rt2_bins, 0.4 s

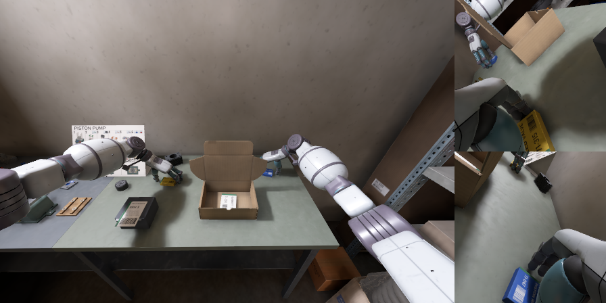R 931 -248 22, 18 -3 -98, 33 94 3, 86, tips 21 4 153, 30 110 155, 6 110 154. L 852 332 19, 16 -3 -99, 8 100 -2, 109, tips 21 7 153, 29 -121 155, 6 -123 155. Base. Head 0 33. Camera 212 0 623, 84 0 -54, 0 -100 0

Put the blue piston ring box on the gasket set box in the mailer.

0 128 128 128 128 128 128 116 128 129 128 128 126 128 128 124 128 128 128 128 128 128 128 66 129 126 128 128 132 128 128 130 128 128 128 128 128 128
